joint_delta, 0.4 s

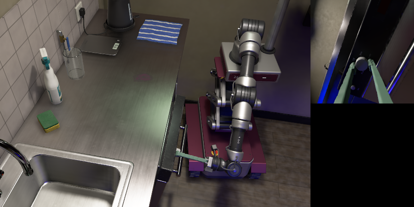R joints 12 103 -1 31 -98 95 11, 631 -385 758, -15 -97 17, -58 -6 -82, 38. Torso joints 147. Camera 1503 -501 1940, -71 0 -70, -2 100 2

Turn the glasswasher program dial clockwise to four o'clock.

R499518491465512498873490
